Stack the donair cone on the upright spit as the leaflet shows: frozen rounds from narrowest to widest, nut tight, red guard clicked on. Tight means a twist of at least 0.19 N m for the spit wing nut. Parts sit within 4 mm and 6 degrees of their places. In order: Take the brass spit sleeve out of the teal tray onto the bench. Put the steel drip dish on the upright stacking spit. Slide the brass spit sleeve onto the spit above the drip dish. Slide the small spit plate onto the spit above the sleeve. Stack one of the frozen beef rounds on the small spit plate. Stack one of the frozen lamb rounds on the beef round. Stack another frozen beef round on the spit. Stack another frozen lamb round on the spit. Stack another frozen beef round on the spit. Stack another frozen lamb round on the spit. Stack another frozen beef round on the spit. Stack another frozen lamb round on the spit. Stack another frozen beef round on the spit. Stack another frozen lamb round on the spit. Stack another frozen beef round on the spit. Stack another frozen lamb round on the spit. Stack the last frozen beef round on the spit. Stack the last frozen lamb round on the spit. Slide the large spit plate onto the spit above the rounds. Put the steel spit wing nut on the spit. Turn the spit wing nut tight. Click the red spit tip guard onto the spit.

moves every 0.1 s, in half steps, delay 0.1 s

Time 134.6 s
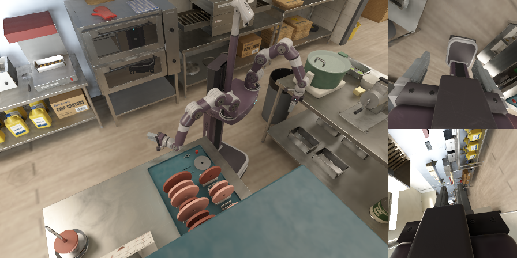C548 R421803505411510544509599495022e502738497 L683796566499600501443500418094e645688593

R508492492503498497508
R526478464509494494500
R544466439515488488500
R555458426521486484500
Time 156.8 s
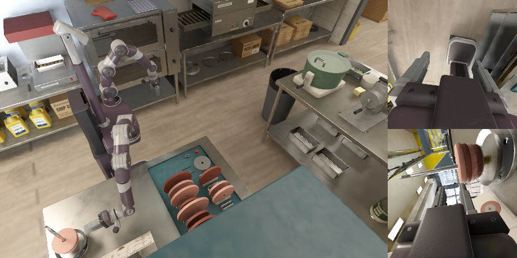C548 R363808349415503448502600502030e408750415 L423796612499600500550500414094e382688588

R541488491492468518500
R539490492492468518500e502512500
R540490494493468520500e500514498 Le504498501
R542492493493468520500
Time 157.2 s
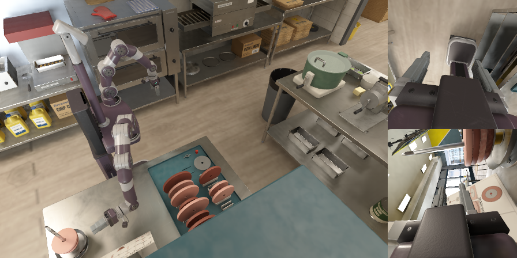C548 R372806347430488430488599496030e409752416 L423796612499600500550500414094e382687589

R542492495493468520500
R543490497491470521500
R545492499491470523500
R545490499491470523500
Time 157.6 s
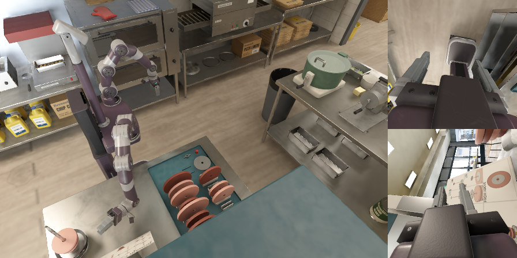C548 R380805346447476419476596487030e408755416 L423796612499600500550500414094e382688589

R545490499491470523500
R546492501492472525500
R546490503490472525500
R546490503490472525500
